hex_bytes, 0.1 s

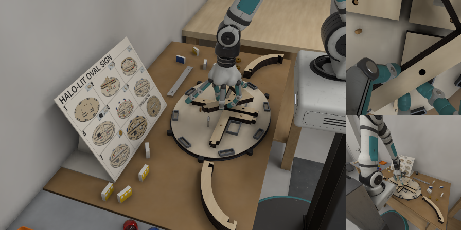R 165 687 986, 0 100 0, 42 0 -91, 31, tips 0 -19 147, 113 -36 129, 15 22 147, -14 21 146, -113 -36 129. Base. Camera 786, 0 60 80, 100 1 0

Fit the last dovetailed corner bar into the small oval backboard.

76982280080681064CE55800800800800800800800800800800800800800800800800800800
